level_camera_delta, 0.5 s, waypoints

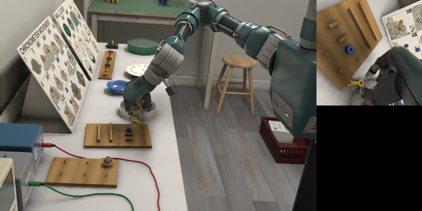R -24 572 1155, 6 91 42, -95 18 -24, 7, tips 15 32 124, 16 63 125, 7 43 74, -10 40 65, -22 39 60. Camera 623, 3 43 90, 100 -8 0

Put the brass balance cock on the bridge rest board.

R499517507464468496499t500500501i500499501m499500500r500500501l500501500
